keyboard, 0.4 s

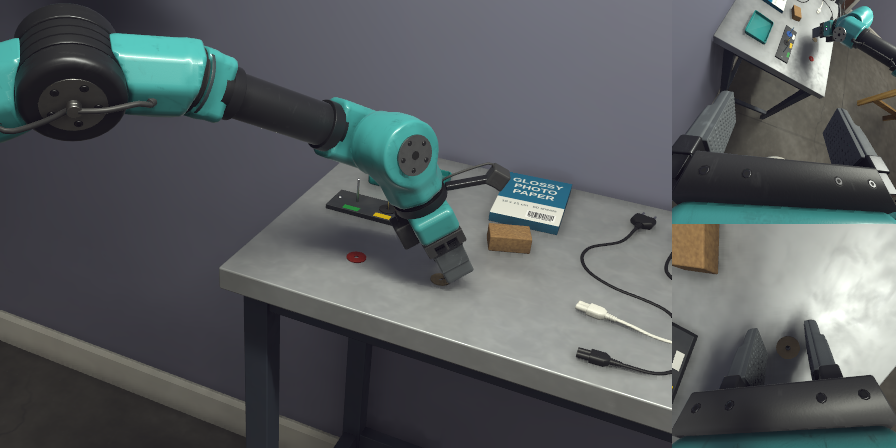R 178 575 927, 47 88 10, 21 0 -98, 42. L -264 287 1339, 76 52 -39, -26 -31 -91, 94. Camera 608, 2 49 87, 100 -4 0

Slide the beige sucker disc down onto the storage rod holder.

R> a1 f11 w1 x5
